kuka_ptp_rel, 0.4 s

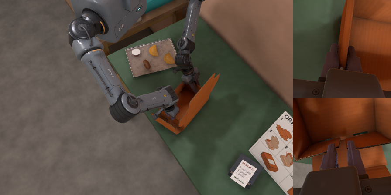R joints 70 27 -120 97 -43 -20 71, 363 -100 76, 2 15 -99, 99 -11 0, 20. L joints 30 41 -93 100 3 -55 84, 382 137 41, 50 -6 -86, -10 -99 1, 16. Torso joints 587. Base. Camera 823 -812 1618, -35 40 -85, 82 57 -7

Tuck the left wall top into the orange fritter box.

R: GRIP(22.4)
L: PTP_REL {A1 0.02, A2 0.04, A3 0.23, A4 0.28, A5 -0.30, A6 -0.24, A7 0.08}
L: GRIP(6.8)
